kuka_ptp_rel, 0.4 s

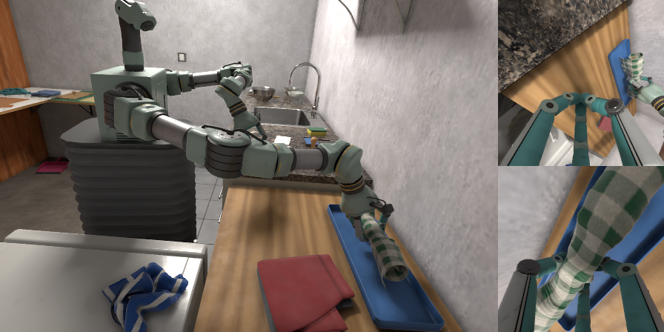R joints 83 45 -86 56 95 -70 -138, 714 -447 64, 47 -7 -88, -87 13 -48, 30, tips 0 -29 148, 14 15 144, -13 14 144. L joints 100 6 -93 117 -144 91 79, 452 -126 164, 47 -33 -82, 85 -8 52, 0, tips 0 7 147, 6 -5 147, -7 -4 147. Torso joints 351. Base. Camera 297 -1001 512, 13 90 -41, 99 -11 6

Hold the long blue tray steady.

R: PTP_REL {A1 -2.81, A2 0.96, A3 0.01, A4 2.07, A5 -2.86, A6 3.71, A7 0.94}
R: GRIP(15.1)
L: PTP_REL {A1 0.04, A2 -0.05, A3 0.00, A4 0.06, A5 -0.03, A6 0.07, A7 0.07}
